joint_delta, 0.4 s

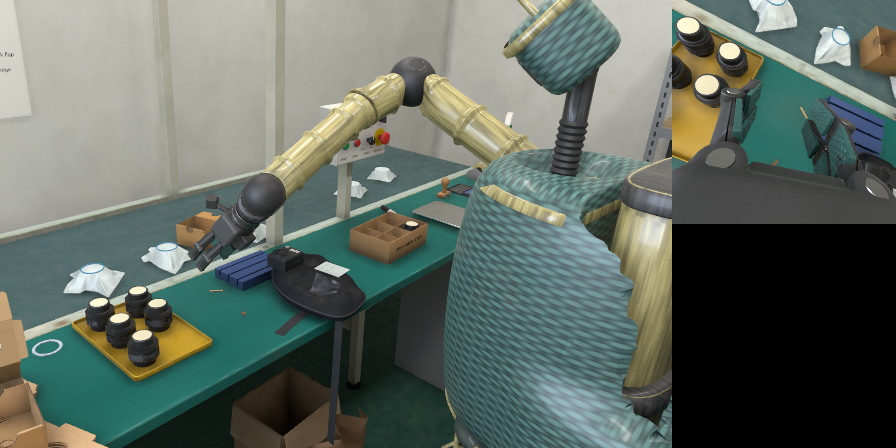R joints 116 0 69 106 66 65 100, 679 294 906, 64 18 -75, 27 -96 0, 62. Torso joints 508. Base. Camera -348 876 1462, 67 -63 -38, -67 -74 4

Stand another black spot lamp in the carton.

R473383506374517540532500 B500500500
